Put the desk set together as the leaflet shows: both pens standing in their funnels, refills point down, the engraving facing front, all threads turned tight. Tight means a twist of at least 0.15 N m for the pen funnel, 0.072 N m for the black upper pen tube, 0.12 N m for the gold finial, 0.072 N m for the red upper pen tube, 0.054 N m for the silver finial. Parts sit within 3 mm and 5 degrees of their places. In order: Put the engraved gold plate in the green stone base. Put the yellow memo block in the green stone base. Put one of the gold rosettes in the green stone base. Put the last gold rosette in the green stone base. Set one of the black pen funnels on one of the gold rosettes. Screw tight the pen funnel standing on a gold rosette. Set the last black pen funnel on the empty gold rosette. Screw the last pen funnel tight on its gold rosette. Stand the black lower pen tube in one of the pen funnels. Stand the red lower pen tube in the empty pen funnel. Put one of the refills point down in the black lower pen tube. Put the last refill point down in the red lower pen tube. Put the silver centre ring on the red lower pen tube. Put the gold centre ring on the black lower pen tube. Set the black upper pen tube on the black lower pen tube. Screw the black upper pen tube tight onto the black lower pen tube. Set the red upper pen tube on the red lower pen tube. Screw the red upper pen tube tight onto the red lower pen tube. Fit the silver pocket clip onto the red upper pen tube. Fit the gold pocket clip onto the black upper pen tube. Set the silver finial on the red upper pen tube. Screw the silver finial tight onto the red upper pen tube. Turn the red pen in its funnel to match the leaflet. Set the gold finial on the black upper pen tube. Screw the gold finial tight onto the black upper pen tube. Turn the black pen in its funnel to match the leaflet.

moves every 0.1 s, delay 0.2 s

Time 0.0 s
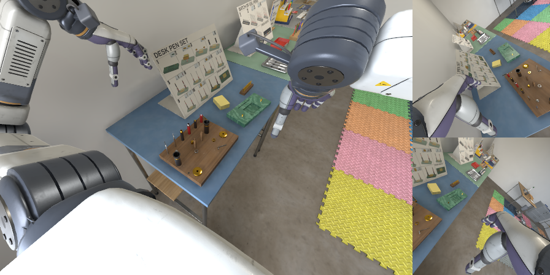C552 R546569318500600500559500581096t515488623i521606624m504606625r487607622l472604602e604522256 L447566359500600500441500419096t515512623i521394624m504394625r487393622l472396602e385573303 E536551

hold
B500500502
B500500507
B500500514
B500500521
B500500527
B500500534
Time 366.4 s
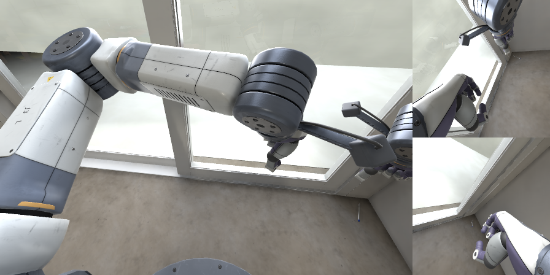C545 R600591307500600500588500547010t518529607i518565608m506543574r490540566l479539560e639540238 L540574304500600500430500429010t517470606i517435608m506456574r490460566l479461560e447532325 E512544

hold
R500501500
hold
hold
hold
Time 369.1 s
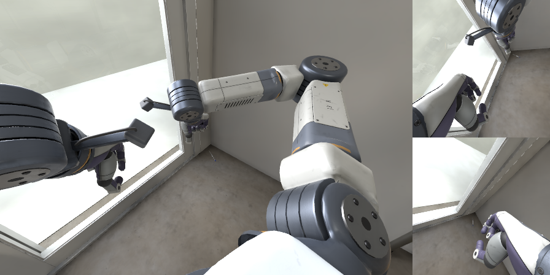C541 R488596357498600500513501599006t518532605i518563607m506543573r490540565l478539559e567542348 L456574300500600500522500403010t517470606i517435608m506456574r490460566l479461560e390532233 E454540

R518541531501511504500
R518541532502511504500l500500501
R518540531502510504500e509510496
R518540531502510504500e505507498
R517539532502510504500
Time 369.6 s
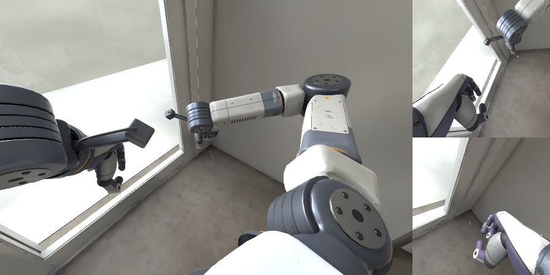C541 R498619375491600502532501595008t518531606i518563608m506543574r490540566l479539560e575552346 L456574300500600500522500403010t517470606i517435608m506456574r490460566l479461560e390532233 E454540

R518541531502511504500
R518541531502511504500
R518541531503511504500
R516541530503511503500
R514542530503511503500
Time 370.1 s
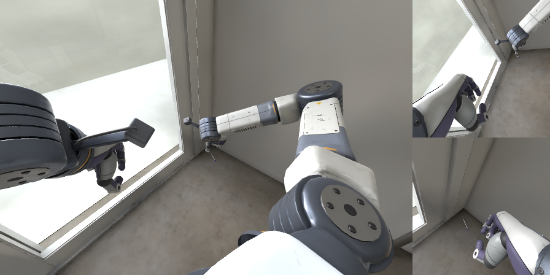C541 R508641393485599508551500586008t518531606i518563608m506543574r490540566l479539560e574557347 L456574300500600500522500403010t517470606i517435608m506456574r490460566l479461560e390532233 E454540

R512543530503511504500
R508543529502509503500e478524507
R505544528502507502500e474526507
R502542523502505501500
R499536520502504501500
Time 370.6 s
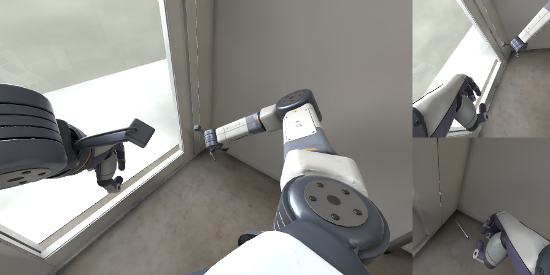C541 R513665409482597515565500576008t518531606i518563608m506543574r490540566l479539560e562567351 L456574300500600500522500403010t517470606i517435608m506456574r490460566l479461560e390532233 E454540

R498529516501504501500
R498521511501503501500
R498511505
R499503502
hold
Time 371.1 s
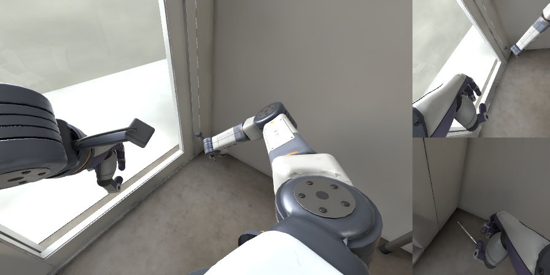C541 R513679416482597518569500572008t518531606i518563608m506543574r490540566l479539560e552576352 L456574300500600500522500403010t517470606i517435608m506456574r490460566l479461560e390532233 E454540

hold
hold
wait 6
R500506500502504502500
R501512499503509504500
R501516498504510504500
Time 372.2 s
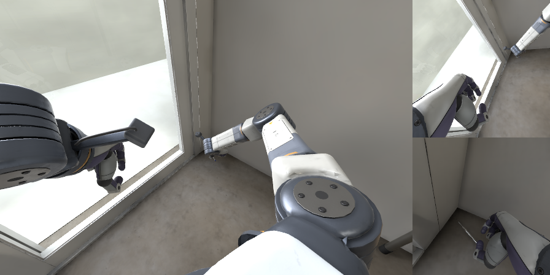C541 R513679417481596518569500572008t518531606i518563608m506543574r490540566l479539560e551576352 L456574300500600500522500403010t517470606i517435608m506456574r490460566l479461560e390532233 E454540

R502514499504510503500
R501512500503506502500
R501509500e492505500
R500508500
R500506500
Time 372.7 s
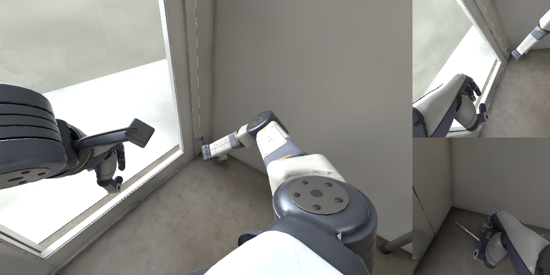C541 R513686416479594527579500561008t518531606i518563608m506543574r490540566l479539560e547582351 L456574300500600500522500403010t517470606i517435608m506456574r490460566l479461560e390532233 E454540

hold
R499501500
hold
hold
hold
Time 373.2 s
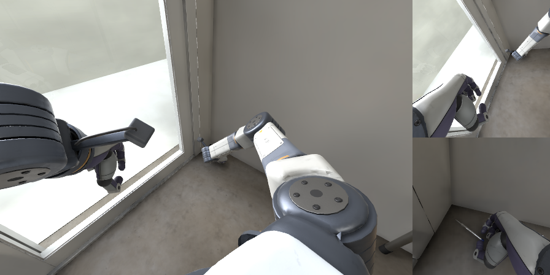C541 R513688416479594527579500561008t518531606i518563608m506543574r490540566l479539560e545583351 L456574300500600500522500403010t517470606i517435608m506456574r490460566l479461560e390532233 E454540

hold
R500501500
hold
R500501501
R500501501
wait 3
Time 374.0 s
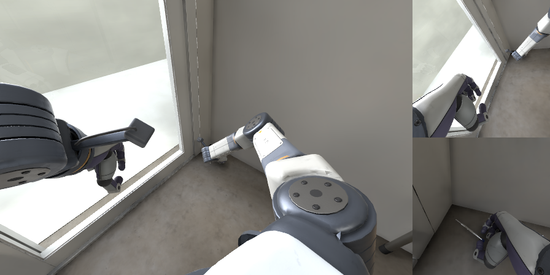C541 R513689417479594527579500561008t518531606i518563608m506543574r490540566l479539560e545584351 L456574300500600500522500403010t517470606i517435608m506456574r490460566l479461560e390532233 E454540

R500500500
hold
R500501500
hold
R500501501
R500501501
hold
R499501500
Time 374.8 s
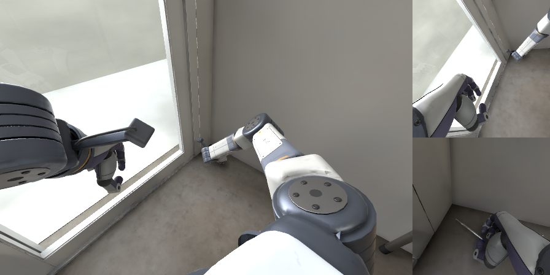C541 R513689417479594527579500561008t518531606i518563608m506543574r490540566l479539560e544584351 L456574300500600500522500403010t517470606i517435608m506456574r490460566l479461560e390532233 E454540

hold
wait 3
R500501500
hold
R500501500
R500501500
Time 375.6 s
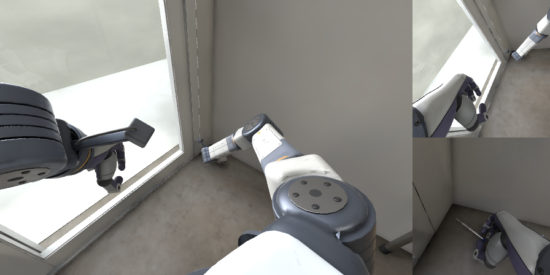C541 R513690417479594527579500561008t518531606i518563608m506543574r490540566l479539560e544585351 L456574300500600500522500403010t517470606i517435608m506456574r490460566l479461560e390532233 E454540

hold
R500502500
hold
R500501500
Rt500500501
hold
hold
Rt500505500i500495500
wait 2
Ri501495500
Ri501495500
Rt500497500i501495500
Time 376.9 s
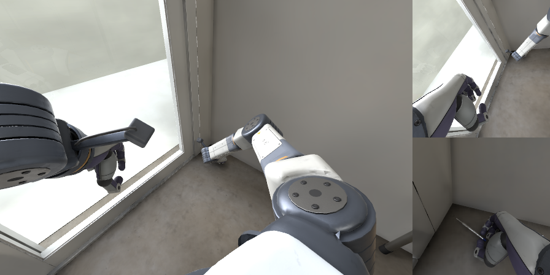C541 R512690417479594527579500561002t518534606i518559608m506543574r490540566l479539560e544585351 L456574300500600500522500403010t517470606i517435608m506456574r490460566l479461560e390532233 E454540

Ri500495500
Rt500500499i500499500
Rt500504499i500498498m500500498r500500498l500501498
Rt500505499i500498498m500500497r500500497l501500497
R499501500t500504499m500500497l501500497
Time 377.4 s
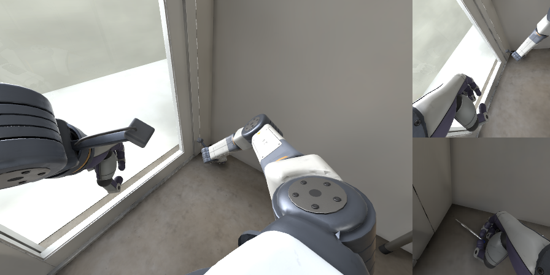C541 R513690417479594527579500561000t518534606i519553608m506543574r490540566l479539560e544585351 L456574301500600500522500403010t517470606i517435608m506456574r490460566l479461560e390532233 E454540

Ri500498499m500500497r500500497l501500497
Rt500501500i500499500m500500497r500500497
Rt500502500i500498500m500500497l500500498
Ri500497499m500500497r499501498l500501498
R500500500t500503499m500500497r499501498
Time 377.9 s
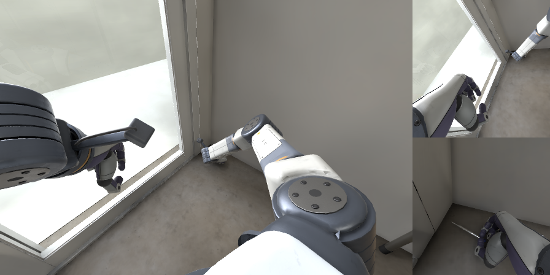C541 R512690417479594527579500561000t518537605i519553607m506543569r491540561l479539555e544585350 L456574300500600500522500403010t517470606i517435608m506456574r490460566l479461560e390532233 E454540

R499499500
R499498500m500501498r500501498l500501499
R501497499t500502499i500498499m500501500r500501499
R503497497r500501500l500500501
R505498495500499500500m500500502r500500501
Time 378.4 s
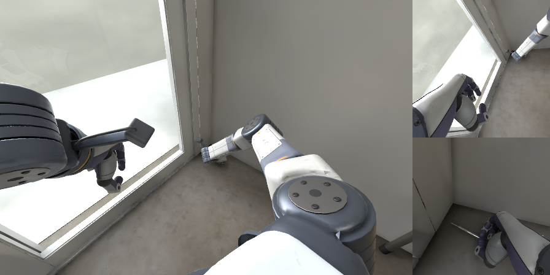C541 R512689417479594527579500561000t518537606i519552607m507544566r490541559l479541553e544585351 L456574300500600500522500403010t517470606i517435608m506456574r490460566l479461560e390532233 E454540

R506498492500498500500e515499498
R507498490500497500500e518499498
R509498488500497500500
R510498487500497500500
R510498487500497501500
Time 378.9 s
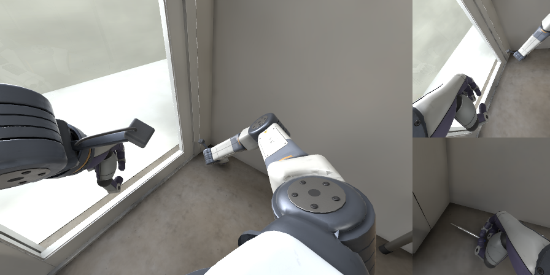C541 R515688413478594526577500564000t518537606i519552607m507544567r490541560l478541554e552583350 L456574300500600500522500403010t517470606i517435608m506456574r490460566l479461560e390532233 E454540

R510498486500497501500
R510498486500497500500
R510498486500497500500
R509499487499497500500
R509498488500497500500e516498495
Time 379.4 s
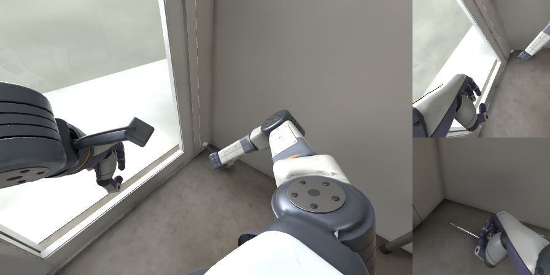C541 R521687405477594525574500568000t518537606i519552607m507544567r490541560l478541554e561580349 L456574300500600500522500403010t517470606i517435608m506456574r490460566l479461560e390532233 E454540

R508499489500497500500
R507499491500498500500
R504499494
hold
hold
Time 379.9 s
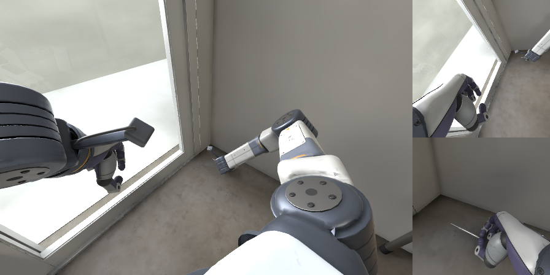C541 R525686399475594524570500571000t518537606i519552607m507544567r490541560l478541554e567578347 L456574300500600500522500403010t517470606i517435608m506456574r490460566l479461560e390532233 E454540

hold
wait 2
R499493499500499500500
R497485497499497499500
R496478496499497499500
R495474494499497499500
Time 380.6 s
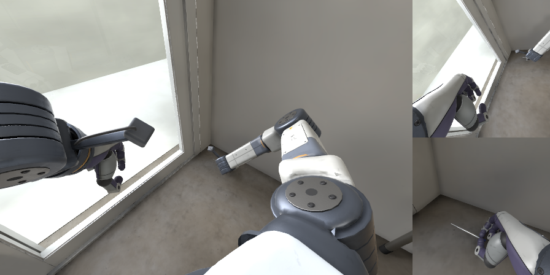C541 R525683399476594523569500572000t518537606i519552607m507544567r490541560l478541554e569577347 L456574300500600500522500403010t517470606i517435608m506456574r490460566l479461560e390532233 E454540

R494468493498496498500
R492464492498495498500
R490461489498495498500
R487460486498494498500
R484460485498492497500m500500501r500500501
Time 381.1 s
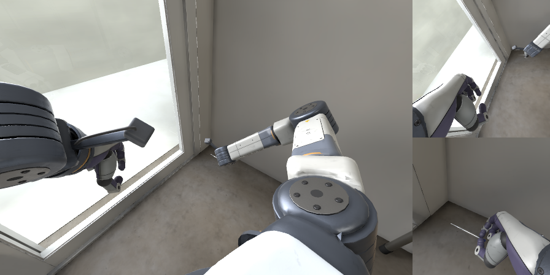C541 R521665394477596519563500577000t518537606i519552608m507544567r490541560l478541554e577568344 L456574300500600500522500403010t517470606i517435608m506456574r490460566l479461560e390532233 E454540

R483461483497490496500i501497498
R482463482497490496500t501503499i501496498m500500499r500501499l500500499
R481463482498491497500
R481463481498492497500m500500498r500501498
R481463481498492496500m500500498l501500499e500491502
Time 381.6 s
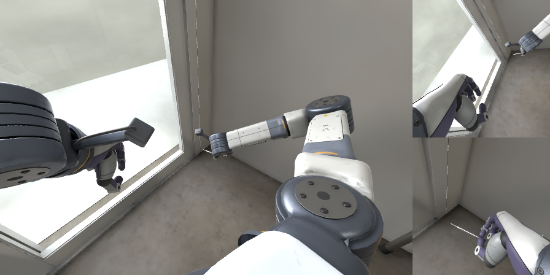C541 R512644384481597511550500587000t518536606i519552608m507544567r490542559l478541554e583563342 L456574300500600500522500403010t517470606i517435608m506456574r490460566l479461560e390532233 E454540

R481463481498491496500r500500499
R480462481498491496500
R481463481498492496500
R481464481498492496500
R481463481498491496500
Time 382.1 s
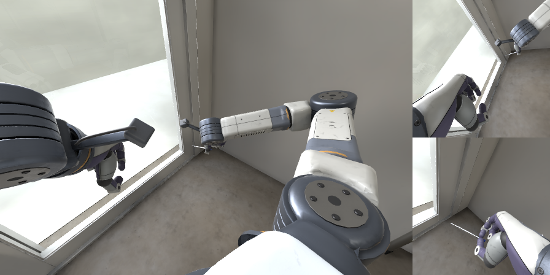C541 R503626375486599506537500593000t518536606i519552608m507544565r490542558l479541553e582560342 L456574300500600500522500403010t517470606i517435608m506456574r490460566l479461560e390532233 E454540

R480463481498491496500
R481463481499492496500
R481464481499492496500e481488509
R482465482499492496500
R483467483499492496500i500497498
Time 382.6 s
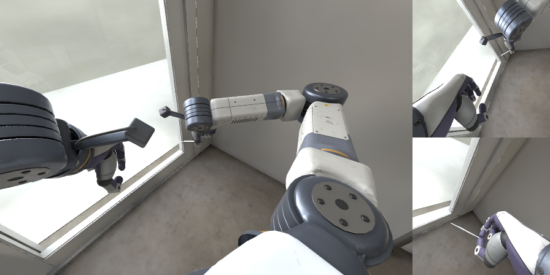C541 R493606364493600502522500598000t518536606i519552608m507544565r490542558l479541553e575557346 L456574300500600500522500403010t517470606i517435608m506456574r490460566l479461560e390532233 E454540

R485472485499493497500
R487475487499495498500
R490481490499496498500t500502500i500498499m500500501
R492486493500497498500m500500502r500500501l500500501
R496492496500498499500
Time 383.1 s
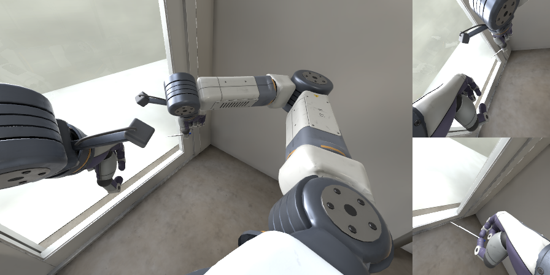C541 R485590356498600500510500600000t518536606i519552608m507544565r490542558l479541553e565551350 L456574300500600500522500403010t517470606i517435608m506456574r490460566l479461560e390532233 E454540

Rt500502499m500500502r500499502l500500502
R500500500
hold
hold
hold
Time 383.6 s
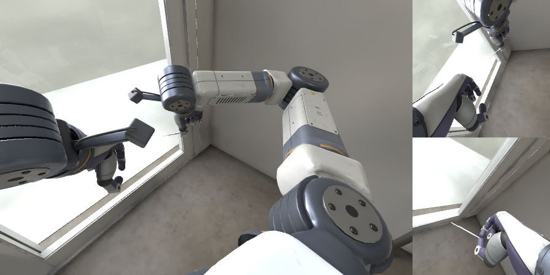C541 R484587354500600500507500600000t518537607i519552608m507544567r490541560l479541555e562549351 L456574300500600500522500403010t517470606i517435608m506456574r490460566l479461560e390532233 E454540

hold
hold
hold
R501500500
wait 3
L500499500
R500497500e501496500 L500497500
R500494500e500491500 L500494500e500494500
R500490500e500488500 L500491500e500491500
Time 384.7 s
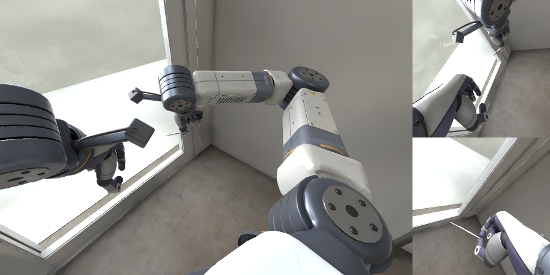C541 R484587354500600500507500600000t518537607i519552608m507544567r490541560l479541555e562549351 L456574300500600500522500403010t517470606i517435608m506456574r490460566l479461560e390532233 E454540

R500487500e500486500 L500487500e500487500
R500484500e500484500 L500484500e500483500
R500482500e500481500 L500481500e500481500
R500479500e499479500 L500479500e500479500
R500475500e499478500 L500475500e500477500
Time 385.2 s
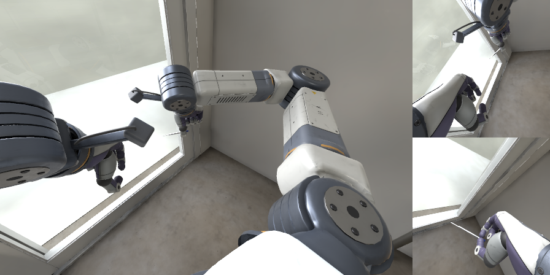C541 R484587354500600500507500600000t518537607i519552608m507544567r490541560l479541555e562549351 L456574301500600500522500403010t517470606i517435608m506456574r490460566l479461560e390532233 E454540

R500473500e499476500 L500473500e500476499
R500475500e499477500 L500475500e501477499
R500480500e500481500 L500480500e500480500
R500480500e500480500 L500480500e500480500
R500479500e500479500 L500479500e500479500
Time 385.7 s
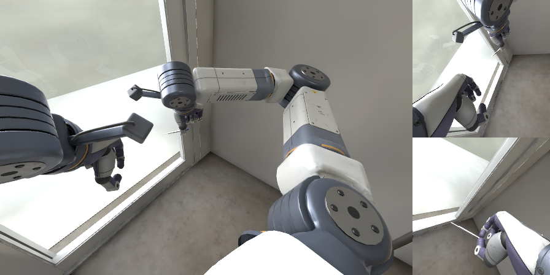C541 R484585354500600500507500600000t518537607i519552608m507544567r490541560l479541555e562547351 L456572300500600500522500403010t517470606i517435608m506456574r490460566l479461560e390530233 E454540

R500480500e500480500 L500480500e500480500
R500481501e500480500 L500481500e500481500
R500481500e500481500 L500481500e500481500
R500481500e500481500 L500481500e500481500
R500481500e500481500 L500481500e500481500
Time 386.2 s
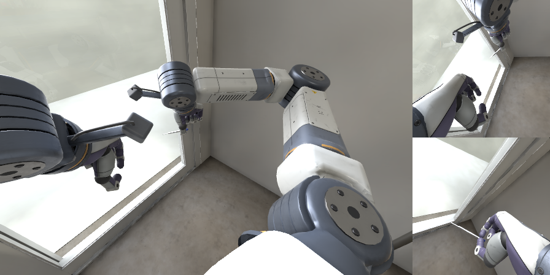C541 R484585354500600500507500600000t518537607i519552608m507544567r490541560l479541555e562547351 L456572300500600500522500403010t517470606i517435608m506456574r490460566l479461560e390530233 E454540

R500481500e500481500 L500481500e500481500
R500481500e500481500 L500481500e500481500
R500481500e500481500 L500481500e500480500
R500480500e500480500 L500480500e500480500
R500480500e500480500 L500480500e500480500
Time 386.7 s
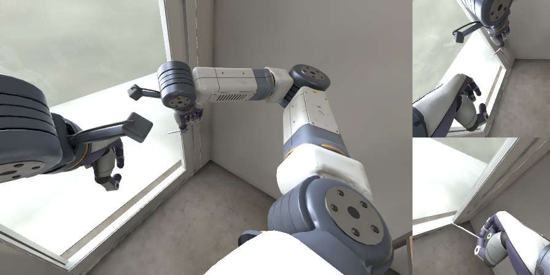C541 R484585354500600500507500600000t518537607i519552608m507544567r490541560l479541555e562547351 L456572300500600500522500403010t517470606i517435608m506456574r490460566l479461560e390530233 E454540

R500480500e500480500 L500480500e500480500
R500480500e500480500 L500480500e500480500
R500481500e500480500 L500481500e500481500
R500480500e500480500 L500480500e500481500
R500480500e499481500 L500481500e500481500
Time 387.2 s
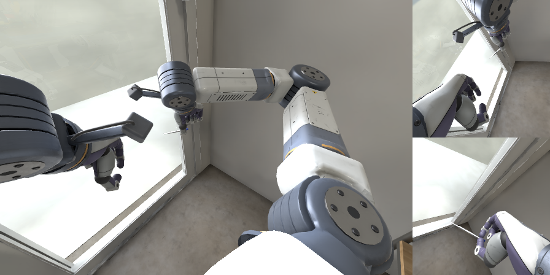C541 R484585354500600500507500600000t518537607i519552608m507544567r490541560l479541555e562547351 L456572300500600500522500403010t517470606i517435608m506456574r490460566l479461560e390530233 E454540

R500480500e499481500 L500480500e500480500
R500481500e500480500 L500481500e500480500
R500481500e500480500 L500481500e500480500
R500481500e500480500 L500481500e500481500
R500482500e500481500 L500481500e500481500
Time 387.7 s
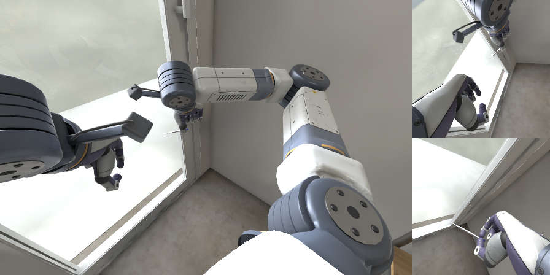C541 R484585354500600500507500600000t518537607i519552608m507544567r490541560l479541555e562547351 L456572300500600500522500403010t517470606i517435608m506456574r490460566l479461560e390530233 E454540

R500480500e500480500 L500480500e500480500
R500478500e500480500 L500479500e500479500
R500480500e500480500 L500480500e500480500
R500481500e500480500 L500481500e500481500
R500481500e500481500 L500481500e500481500
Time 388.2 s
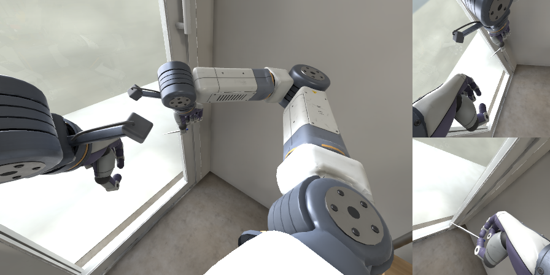C541 R484585354500600500507500600000t518537607i519552608m507544567r490541560l479541555e562548351 L456572300500600500522500403010t517470606i517435608m506456574r490460566l479461560e390531233 E454540

R500481500e500481500 L500481500e500481500
R500481500e500481500 L500481500e500481500
R500481500e500481500 L500481500e500481500
R500481500e500481500 L500481500e500481500
R500480500e500481500 L500480500e500481500
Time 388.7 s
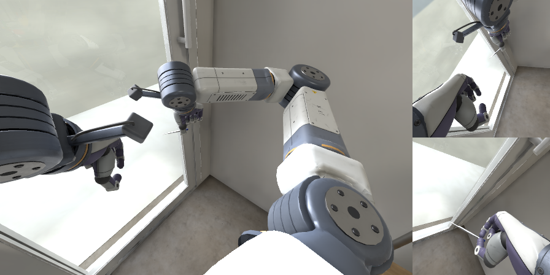C541 R484585354500600500507500600000t518537607i519552608m507544567r490541560l479541555e562547351 L456572300500600500522500403010t517470606i517435608m506456574r490460566l479461560e390530233 E454540

R500481500e500481500 L500481500e500481500
R500482500e500481500 L500482500e500481500
R500483500e500481500 L500483500e500482500
R500484500e500482500 L500484500e500483501
R500487500e500483500 L500487500e499484501
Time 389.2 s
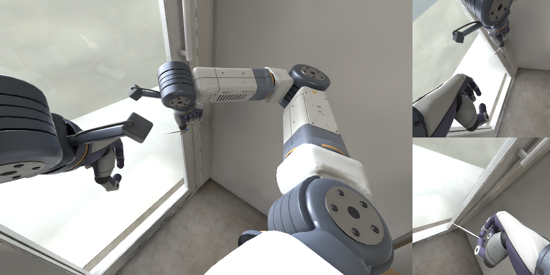C541 R484585354500600500507500600000t518537607i519552608m507544567r490541560l479541555e562547351 L456572300500600500522500403010t517470606i517435608m506456574r490460566l479461560e390530233 E454540

R500490500e500487500 L500490500e500488501
R500494500e500493500 L500494500e500493500
R500497500
hold
L500499500
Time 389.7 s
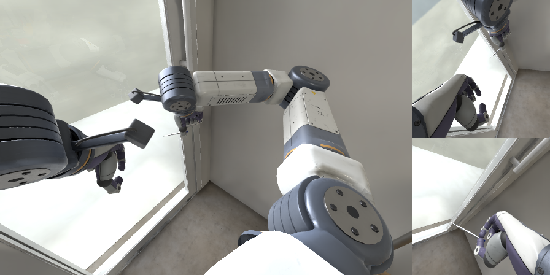C541 R484587354500600500507500600000t518537607i519552608m507544567r490541560l479541555e562549351 L456574300500600500522500403010t517470606i517435608m506456574r490460566l479461560e390532233 E454540

hold
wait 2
R500498500 L500497500
R500493500e500493500 L500493500e500493500
R500487500e500487500 L500488500e500487500
R500482500e500482500 L500483500e500482500
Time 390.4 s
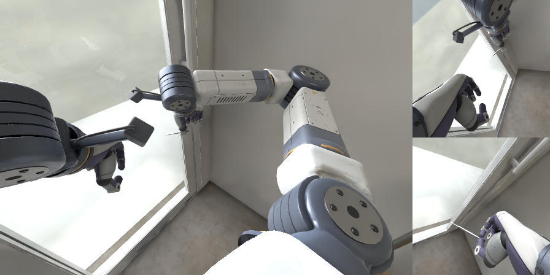C541 R484587354500600500507500600000t518537607i519552608m507544567r490541560l479541555e562549351 L456573300500600500522500403010t517470606i517435608m506456574r490460566l479461560e390532233 E454540

R500479500e499480500 L500479500e500480500
R500475500e499478500 L500474500e500477500
R500475500e499477500 L500475500e500477500
R500476500e500477500 L500476500e500477500
R500476500e500477500 L500477500e500477500
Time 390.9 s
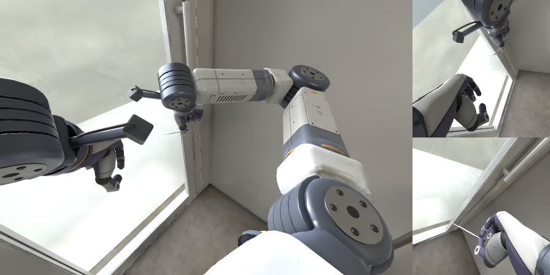C541 R484586354500600500507500600000t518537607i519552608m507544567r490541560l479541555e562549351 L456572300500600500522500403010t517470606i517435608m506456574r490460566l479461560e390532233 E454540

R500477500e500477500 L500477500e500477500
R500479500e500477500 L500478500e500477500
R500477500e500477500 L500477500e500477500
R500476500e500477500 L500477500e500477500
R500477500e500477500 L500477500e500477500
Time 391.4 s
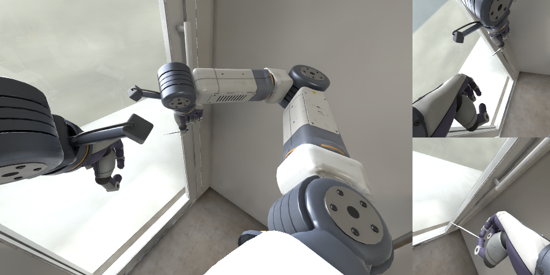C541 R484586354500600500507500600000t518537607i519552608m507544567r490541560l479541555e562550351 L456572300500600500522500403010t517470606i517435608m506456574r490460566l479461560e390533233 E454540

R500479500e500478500 L500478500e500478500
R500479500e500478500 L500479500e500478500
R500478500e500478500 L500478500e500478500
R500478500e500478500 L500478500e500478500
R500478500e500478500 L500477500e500478500
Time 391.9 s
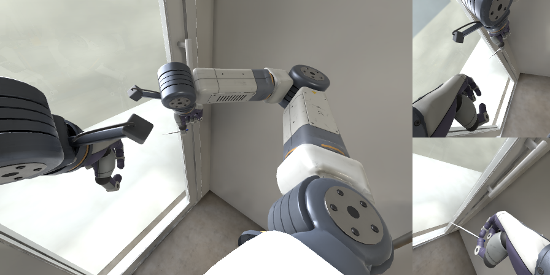C541 R484586354500600500507500600000t518537607i519552608m507544567r490541560l479541555e562548351 L456572300500600500522500403010t517470606i517435608m506456574r490460566l479461560e390531233 E454540

R500478500e500478500 L500478500e500478500
R500478500e500478500 L500478500e500478500
R500480500e500479500 L500481500e500479500
R500485500e500480500 L500485500e499481500
R500490500e500486500 L500490500e499488500
